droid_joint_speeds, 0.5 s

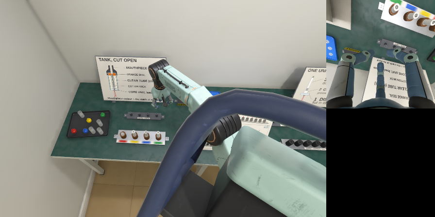R joints -35 40 57 -7 75 -40, 507 355 202, 1 -1 -100, 23 97 0, 33, tips 0 -25 147, 22 12 147, -21 12 147. Torso joints 218. Base. Camera -36 306 996, 54 4 -84, 5 -100 -2

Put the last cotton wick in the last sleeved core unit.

[0.37, -0.19, 0.17, 0.07, -0.02, -0.19, 0.76, 0.000, 0.000, 0.000, 0.000, 0.000, 0.000, 0.000, 0.000, 0.000, 0.000, 0.000, 0.000, 0.000]
